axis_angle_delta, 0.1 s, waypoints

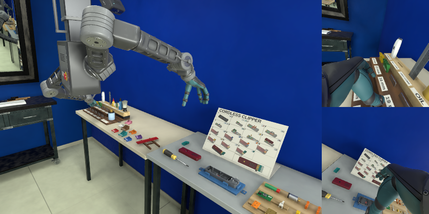R 392 -509 1281, 0 0 -100, 100 0 0, 96, tips 15 -12 123, 21 106 124, 4 106 125, -13 107 122. L 266 691 948, 65 13 -75, 22 -98 2, 37, tips 15 -11 124, 15 -82 125, 6 -44 74, -10 -40 66. Base. Camera -246 -1175 1534, 53 79 -30, 83 -55 3

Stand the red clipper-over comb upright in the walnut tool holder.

right position: 0.0 0.0 0.0
left position: -0.8 -3.6 -0.4; rotation: -0.26 0.96 0.05 9.6; gripper: 3.8; thumb: 0.0 0.0 0.0; index: 0.0 -0.1 0.0; middle: 0.0 0.0 0.0; ring: 0.0 0.0 -0.1
base: 0.0 0.0 0.0
